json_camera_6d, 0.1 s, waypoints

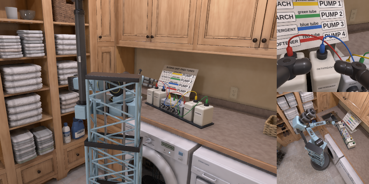R 125 -102 2005, 90 13 42, 38 26 -89, 35, tips 0 -30 158, 30 124 157, 0 28 160, -30 125 157. Base. Camera 1669, 2 -96 -27
{"arm": {"position": [0.125, -0.102, 2.005], "rotation": [0.226, -0.957, -0.183, 0.379, 0.259, -0.888], "gripper": 0.035, "thumb": [0.000, -0.030, 0.158], "index": [0.030, 0.124, 0.157], "middle": [0.000, 0.028, 0.160], "ring": [-0.030, 0.125, 0.157]}, "base": [0.000, 0.000, 0.000]}

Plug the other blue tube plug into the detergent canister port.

{"arm": {"position": [0.084, -0.137, 1.977], "rotation": [0.229, -0.957, -0.180, 0.366, 0.256, -0.894], "gripper": 0.046, "thumb": [0.000, -0.036, 0.158], "index": [0.030, 0.125, 0.157], "middle": [0.000, 0.034, 0.160], "ring": [-0.030, 0.125, 0.156]}, "base": [0.000, 0.000, 0.001]}
